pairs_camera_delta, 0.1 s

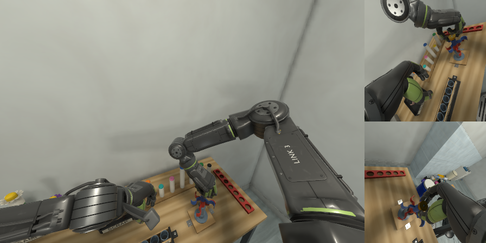R 90 287 502, 1 90 43, 90 19 -40, 26, tips 16 25 125, 24 66 125, 6 66 126, -10 40 66, -21 39 60. L -117 290 397, 0 90 43, -26 42 -87, 36, tips 15 -21 124, 24 -72 126, 7 -72 126, -10 -40 66, -22 -39 59. Base. Camera 672, 0 -90 -43

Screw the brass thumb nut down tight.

R: position x=+0 y=+0 z=+1 rotation rx=+0.1 ry=+0.3 rz=+0.1 grip=-17 thumb thumb_x=+1 thumb_y=+14 thumb_z=-3 index index_x=-1 index_y=-4 index_z=-1 middle middle_x=+0 middle_y=-6 middle_z=-3 ring ring_x=+0 ring_y=+0 ring_z=-2 little little_x=+0 little_y=+0 little_z=-2 | L: position x=+0 y=+0 z=+0 thumb thumb_x=+0 thumb_y=+0 thumb_z=+0 index index_x=+0 index_y=+0 index_z=+0 middle middle_x=+0 middle_y=+0 middle_z=+0 ring ring_x=+0 ring_y=+0 ring_z=+0 little little_x=+0 little_y=+0 little_z=-1 | base forward=+0 left=+0 turn_left=+0.0
